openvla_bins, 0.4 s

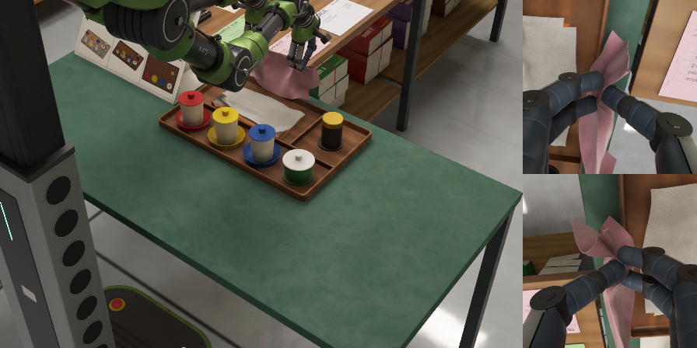R 118 -304 2198, 0 74 67, -63 52 -58, 0, tips 0 4 140, 12 15 144, -12 15 144. L -10 -368 2270, 0 74 67, 54 -56 63, 0, tips 0 0 143, 12 -14 146, -12 -16 144. Base. Camera 2168, -1 -74 -67

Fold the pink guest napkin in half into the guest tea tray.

118 139 121 128 128 128 0 128 128 128 128 128 128 128 128 128 118 140 121 128 128 128 0 128 128 128 128 128 128 128 128 128 128 128 128
